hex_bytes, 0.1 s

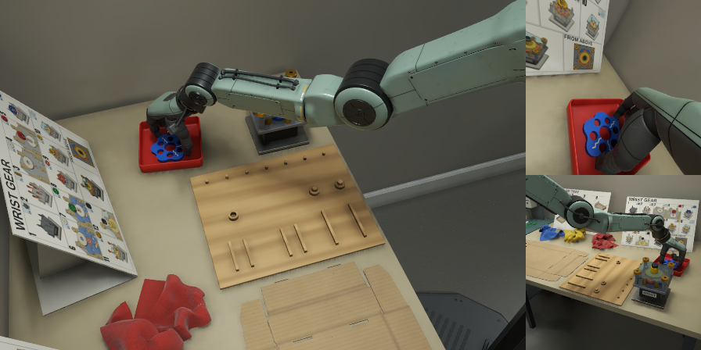R -240 943 886, 0 100 0, -80 0 61, 54, tips 20 6 149, 20 106 151, 8 53 88, -13 49 78. Base. Camera 1786, -1 77 63, 100 2 0

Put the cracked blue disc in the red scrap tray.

8008017EB800800800AFA800800800800800800800800800800800800800800800
